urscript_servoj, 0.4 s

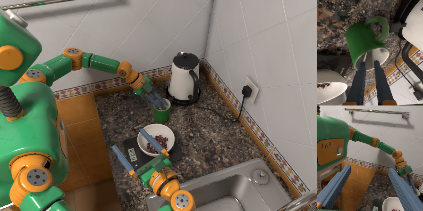R joints 54 58 -44 84 -24 91 -81, 317 -104 325, -30 95 -7, 95 30 3, 80. L joints 66 56 -80 86 79 -39 -33, 513 192 105, 56 -34 -76, 78 53 33, 16. Torso joints 925. Camera 268 -499 895, 22 64 -74, 94 -33 -1
servoj([0.9396, 1.0069, -0.7729, 1.4676, -0.4180, 1.5934, -1.4070]) # right
rq_move(0) # right
servoj([1.1531, 0.9721, -1.3891, 1.4938, 1.3825, -0.6731, -0.5806]) # left
rq_move(204) # left
set_torso([0.925])

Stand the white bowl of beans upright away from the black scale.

servoj([0.9391, 1.0078, -0.7726, 1.4692, -0.4176, 1.5927, -1.4070]) # right
servoj([1.1726, 1.0342, -1.3758, 1.5720, 1.3870, -0.7065, -0.5596]) # left
